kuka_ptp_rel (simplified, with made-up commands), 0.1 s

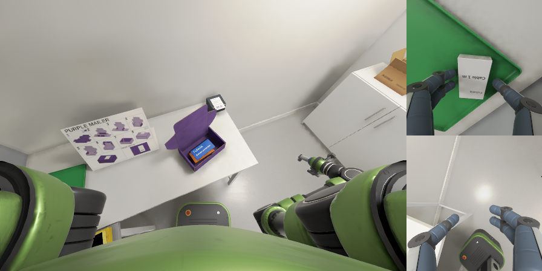R joints 68 -1 108 54 -102 77, 351 -549 154, 35 -15 -92, -71 -68 -16, 54, tips 0 -36 145, 12 35 147, -12 35 147. L joints 90 43 25 -36 -37 -105, 67 885 23, 15 14 -98, -73 68 -1, 66, tips 0 42 146, 12 -41 147, -12 -41 147. Torso joints 737. Base. Head 0 60. Camera 98 1 906, 50 0 -87, 0 -100 0

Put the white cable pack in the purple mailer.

R: GRIP(54.3)
L: GRIP(44.0)
L: SET_thumb({thumb_x 0.0, thumb_y -4.2, thumb_z 0.0})
L: SET_index({index_x 0.0, index_y 4.0, index_z 0.0})
L: SET_middle({middle_x 0.0, middle_y 4.2, middle_z 0.0})
